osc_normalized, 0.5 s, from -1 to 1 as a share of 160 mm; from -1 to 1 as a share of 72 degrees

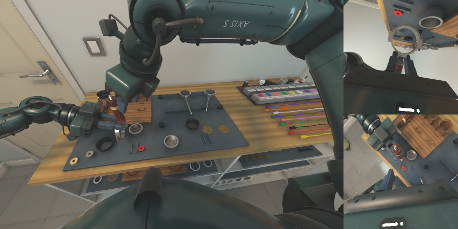R 363 67 270, 28 41 -87, 85 -53 2, 39. L 400 132 151, 0 -90 -43, 100 0 1, 20. Base. Camera 110 -11 457, 71 -10 -70, -14 -99 0

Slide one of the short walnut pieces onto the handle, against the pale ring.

[0.000, 0.000, 0.000, 0.000, 0.000, 0.000, 0.29, 0.000, 0.000, 0.000, 0.000, 0.000, 0.000, 1.00, 0.020, -0.086, 0.108]
